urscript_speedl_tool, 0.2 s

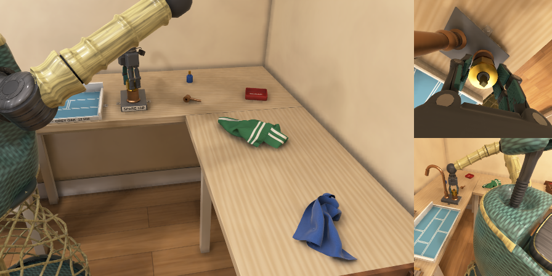R -327 626 1509, 0 100 0, 56 0 -83, 54. Base. Camera 1604, 1 52 86, 100 -3 0

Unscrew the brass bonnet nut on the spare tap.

speedl(in_tool([-0.003, 0.002, 0.002, 0.00, 0.00, 0.00]), a=5)
rq_move(104)
set_base([0.000, 0.000, 0.00])
